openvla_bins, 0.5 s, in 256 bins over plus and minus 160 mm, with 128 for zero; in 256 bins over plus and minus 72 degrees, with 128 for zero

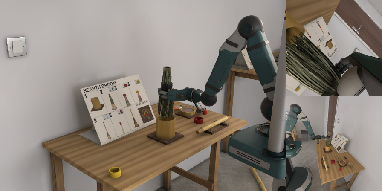R 120 -23 1618, -35 -29 89, -94 10 -34, 56, tips 15 12 124, 21 85 125, 4 80 125. Base. Camera 719, 0 -95 -30

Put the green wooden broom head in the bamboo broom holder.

128 136 130 127 128 128 111 128 128 128 128 128 128 128 128 128 128 128 128
